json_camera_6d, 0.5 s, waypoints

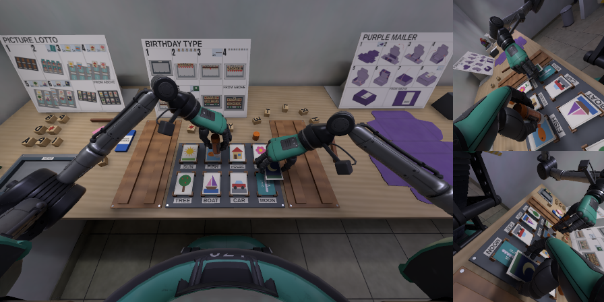R 151 58 493, -1 56 83, -100 -1 -1, 52, tips 15 12 125, 24 79 126, 6 80 125, -10 42 58, -22 41 53. L -34 -18 487, 0 58 82, -100 1 0, 18, tips 16 -31 124, 24 -65 125, 7 -63 125, -10 -43 55, -22 -42 50. Base. Head 0 48. Camera 494, 0 -57 -82
{"right": {"position": [0.151, 0.058, 0.493], "rotation": [-0.005, 0.826, -0.564, -1.000, -0.011, -0.008], "gripper": 0.052, "thumb": [0.015, 0.012, 0.125], "index": [0.024, 0.079, 0.126], "middle": [0.006, 0.080, 0.125], "ring": [-0.010, 0.042, 0.058], "little": [-0.022, 0.041, 0.053]}, "left": {"position": [-0.034, -0.018, 0.487], "rotation": [0.005, 0.816, -0.577, -1.000, 0.007, 0.001], "gripper": 0.018, "thumb": [0.016, -0.031, 0.124], "index": [0.024, -0.065, 0.125], "middle": [0.007, -0.063, 0.125], "ring": [-0.010, -0.043, 0.055], "little": [-0.022, -0.042, 0.050]}, "base": [0.000, 0.000, 0.000], "head": [0.001, 0.846]}

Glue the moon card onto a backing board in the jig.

{"right": {"position": [0.129, 0.093, 0.478], "rotation": [0.005, 0.819, -0.573, -1.000, 0.000, -0.008], "gripper": 0.038, "thumb": [0.015, 0.019, 0.125], "index": [0.024, 0.077, 0.125], "middle": [0.006, 0.077, 0.125], "ring": [-0.010, 0.040, 0.060], "little": [-0.021, 0.040, 0.054]}, "left": {"position": [-0.050, -0.024, 0.499], "rotation": [0.008, 0.820, -0.572, -1.000, 0.005, -0.007], "gripper": 0.003, "thumb": [0.020, -0.057, 0.114], "index": [0.021, -0.048, 0.119], "middle": [0.007, -0.053, 0.121], "ring": [-0.010, -0.043, 0.056], "little": [-0.021, -0.042, 0.051]}, "base": [0.000, 0.000, 0.000], "head": [0.001, 0.844]}
